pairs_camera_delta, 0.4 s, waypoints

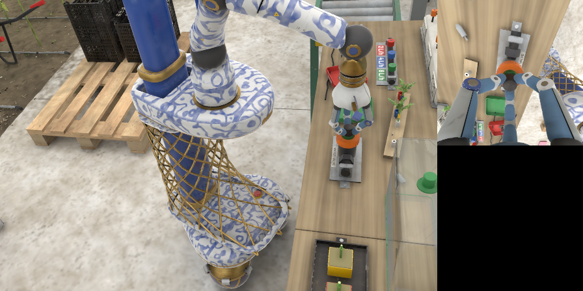R 335 -45 1099, 15 72 68, -82 -30 49, 18, tips 0 -17 145, 14 8 146, -16 9 146. Base. Camera 886, -15 -71 -68

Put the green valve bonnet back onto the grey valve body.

position x=+0 y=+1 z=+1 grip=+4 thumb thumb_x=+0 thumb_y=-3 thumb_z=+0 index index_x=+1 index_y=+1 index_z=+0 middle middle_x=-2 middle_y=+2 middle_z=+0 | base forward=+0 left=+0 turn_left=+0.0
